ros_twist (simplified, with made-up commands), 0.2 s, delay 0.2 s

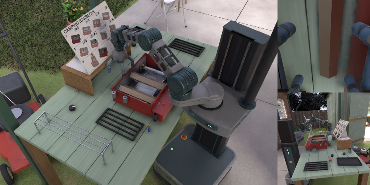R 159 -598 94, 0 0 -100, 51 86 0, 137, tips 0 -78 158, 78 0 158, 0 78 158, -78 0 158. Base. Camera 961 380 1167, -49 -50 -72, -71 71 -1

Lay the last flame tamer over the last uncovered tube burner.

twist: {linear: {x: 0.003, y: -0.001, z: -0.111}, angular: {x: 0.00, y: 0.00, z: 0.00}}
gripper: {position: 0.137}
thumb: {thumb_x: 0.000, thumb_y: 0.000, thumb_z: 0.000}
index: {index_x: 0.000, index_y: 0.000, index_z: 0.000}
middle: {middle_x: 0.000, middle_y: 0.000, middle_z: 0.000}
ring: {ring_x: 0.000, ring_y: 0.000, ring_z: 0.000}
cmd_vel: {linear: {x: 0.000, y: 0.000}, angular: {z: 0.00}}
